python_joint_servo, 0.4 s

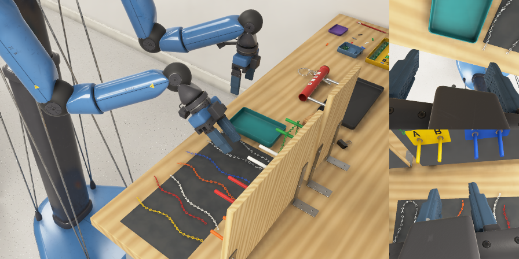R joints -35 13 95 -26 -67 35, 600 41 1069, 75 4 -66, 3 -100 -2, 40. L joints 22 12 101 0 -113 -22, 468 372 1018, 0 0 -100, 0 -100 0, 94. Torso joints 832. Camera 918 -671 1797, -39 64 -66, 84 54 3
right.servo_j([-0.612, 0.232, 1.664, -0.445, -1.172, 0.606])
right.gripper.move(0.040)
left.servo_j([0.382, 0.213, 1.767, 0.000, -1.981, -0.382])
left.gripper.move(0.094)
torso.move(0.832)

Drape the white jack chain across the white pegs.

right.servo_j([-0.620, 0.192, 1.678, -0.307, -1.406, 0.627])
right.gripper.move(0.045)
